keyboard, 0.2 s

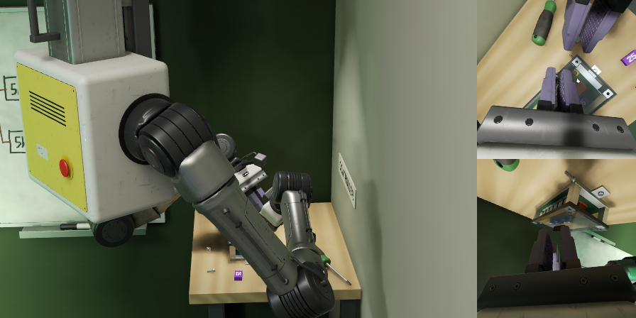R 71 772 1672, -19 74 64, -69 37 -62, 15. L 42 760 1736, 56 77 -31, -75 30 -59, 8. Base. Camera 884, -1 34 94, 100 2 0

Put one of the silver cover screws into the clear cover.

R> a28 f9 s10 k5 q7 l7 z5 L> d2 f6 w43 i4 q4 j12 x8
